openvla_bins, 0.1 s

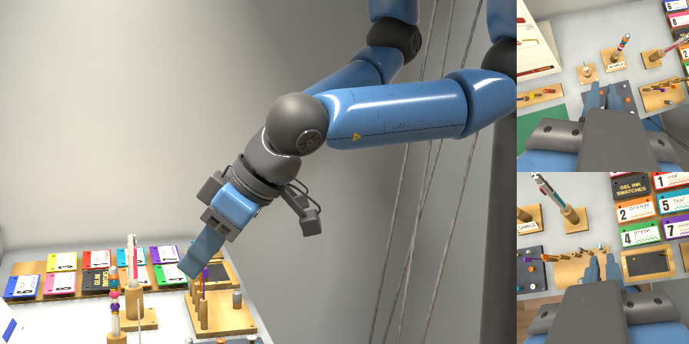R -75 111 1314, -55 83 9, -20 -24 95, 14. L -81 114 1012, -57 76 33, 23 -24 94, 14. Base. Camera 531, 0 -97 -24

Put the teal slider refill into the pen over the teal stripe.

126 129 128 128 128 128 38 128 128 128 128 128 128 38 128 128 128
